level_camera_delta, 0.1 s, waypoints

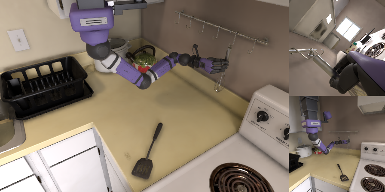R 435 529 985, 100 -9 -4, -5 -9 -99, 22, tips 16 26 122, 22 63 123, 5 61 123, -12 60 120, -28 60 108. Base. Camera 850, -1 61 79, 100 1 0

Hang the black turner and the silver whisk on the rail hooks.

R500499500500500501524t500491500i500515500m500516500r500517500l499518499 B500500500
